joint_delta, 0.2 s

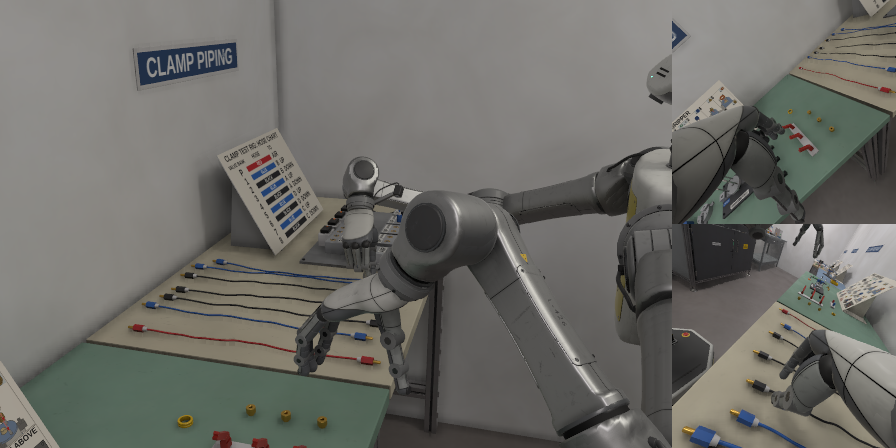R joints 61 24 -28 58 -95 100 119, 640 -51 910, -17 -3 -98, -16 99 0, 11, tips 15 31 135, 17 70 136, 7 47 80, -11 43 71. L joints -12 70 48 135 81 -97 27, 403 529 1052, 0 0 -100, -100 0 0, 104, tips 9 10 133, 25 -112 135, 7 -113 135, -11 -113 131. Torso joints 649. Base. Camera 120 1146 1469, 43 -85 -32, -89 -45 -1

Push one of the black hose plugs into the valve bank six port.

R496494494483501497466492t501505500i500494500m500500499r500500500 B500500500
